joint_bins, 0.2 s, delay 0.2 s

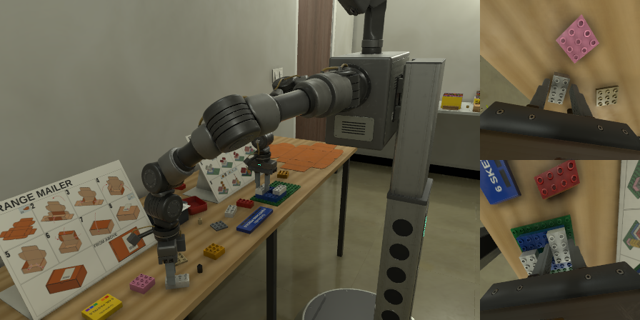R joints 80 -8 -111 85 -69 -8 95, 432 41 46, 1 0 -100, 100 -3 1, 30. L joints 84 74 -124 76 -51 8 -44, 379 660 33, 0 0 -100, 65 -76 0, 39. Torso joints 764. Base. Camera -220 1250 633, 50 -80 -32, -85 -52 -3

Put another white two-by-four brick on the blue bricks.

128 128 128 128 128 128 128 0 128 128 128 128 128 128 128 91 128 128 128 128
